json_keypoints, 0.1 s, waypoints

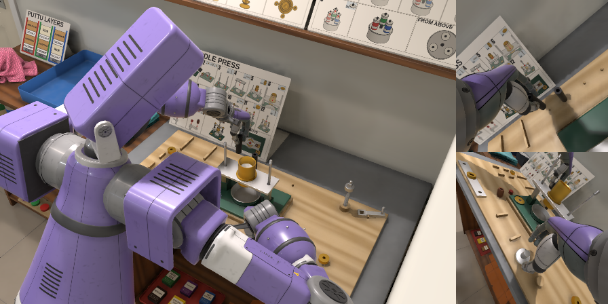R 334 -208 70, 0 0 -100, 85 53 0, 49, tips 15 15 124, 24 78 125, 6 78 125, -10 40 66. L 632 5 125, 0 0 -100, -99 13 0, 11, tips 16 -33 124, 24 -58 125, 6 -59 125, -10 -40 62. Base. Camera -414 -585 1100, 65 39 -65, 52 -85 1
{"right": {"points": [334.1, -207.8, 190.5, 304.3, -226.0, 70.6, 362.8, -189.8, 70.3], "thumb": [15.1, 14.6, 124.0], "index": [24.2, 78.3, 125.1], "middle": [6.0, 78.4, 125.0], "ring": [-9.9, 40.2, 65.9]}, "left": {"points": [631.5, 4.8, 244.7, 616.7, 6.9, 124.6, 647.3, 2.7, 124.7], "thumb": [15.9, -32.8, 123.7], "index": [24.0, -57.9, 125.1], "middle": [5.6, -59.3, 124.9], "ring": [-10.0, -40.0, 62.1]}, "base": [0.0, 0.0, 0.000]}

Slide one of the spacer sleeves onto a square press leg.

{"right": {"points": [333.7, -207.6, 189.9, 304.0, -225.5, 70.0, 362.6, -190.4, 69.7], "thumb": [15.2, 14.4, 124.0], "ring": [-9.9, 40.2, 66.0]}, "left": {"points": [625.1, -0.3, 305.3, 615.5, 0.9, 185.3, 635.4, -1.8, 185.4], "thumb": [15.8, -44.4, 120.9], "index": [22.0, -50.8, 123.4], "middle": [5.8, -51.4, 123.0], "ring": [-10.0, -40.0, 59.1]}}
